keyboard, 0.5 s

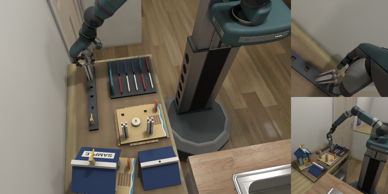R -258 744 675, 16 98 6, -97 17 -16, 25, tips 15 19 124, 15 75 125, 6 44 74. Base. Camera 1741, 0 83 56, 100 -1 0

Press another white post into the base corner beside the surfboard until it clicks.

> f14
